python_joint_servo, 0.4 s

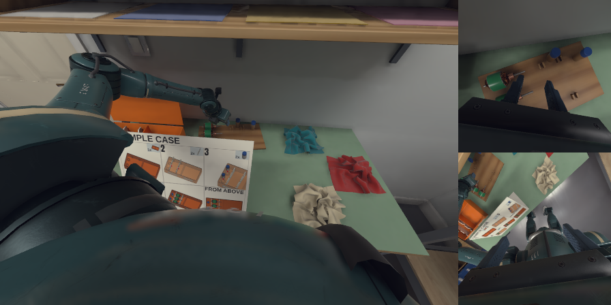R joints 159 4 -106 71 -23 106 -113, 287 24 602, 0 0 -100, 0 -100 0, 110. L joints 89 62 -117 88 63 -38 50, 564 414 94, 52 7 -85, 10 -99 -2, 43. Torso joints 469. Base. Head 35 50. Camera 92 44 573, 53 37 -77, 57 -82 0
right.servo_j([2.770, 0.077, -1.845, 1.247, -0.394, 1.842, -1.976])
right.gripper.move(0.110)
left.servo_j([1.559, 1.087, -2.050, 1.538, 1.096, -0.670, 0.870])
left.gripper.move(0.043)
torso.move(0.469)
base.move(0.000, 0.000, 0.000)
head.move(0.613, 0.873)

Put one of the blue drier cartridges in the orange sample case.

left.servo_j([1.496, 0.912, -2.010, 1.358, 1.116, -0.672, 0.931])
head.move(0.610, 0.873)
